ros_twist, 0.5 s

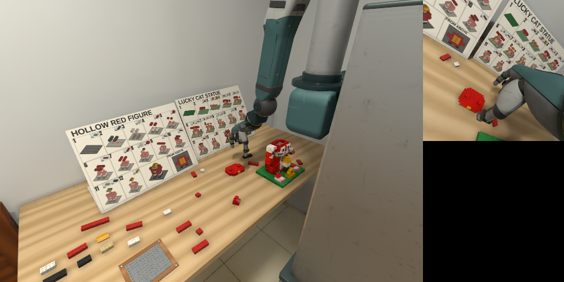R 133 501 107, -5 -5 -100, 24 97 -6, 51, tips 15 2 124, 15 92 125, 6 44 74. Base. Camera -429 40 533, 59 66 -47, 74 -68 -3

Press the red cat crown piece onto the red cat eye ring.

twist: {linear: {x: -0.007, y: 0.004, z: -0.113}, angular: {x: 0.06, y: -0.09, z: 0.13}}
gripper: {position: 0.052}
thumb: {thumb_x: 0.000, thumb_y: 0.000, thumb_z: 0.000}
index: {index_x: 0.000, index_y: 0.000, index_z: 0.000}
middle: {middle_x: 0.000, middle_y: 0.000, middle_z: 0.000}
cmd_vel: {linear: {x: 0.000, y: 0.000}, angular: {z: 0.000}}
